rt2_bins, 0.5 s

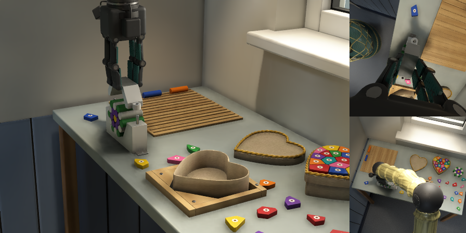R 717 -95 943, 1 0 -100, 92 -38 1, 34. Camera -123 -899 1295, 73 58 -35, 63 -78 1

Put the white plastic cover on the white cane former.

0 127 127 119 128 128 127 189
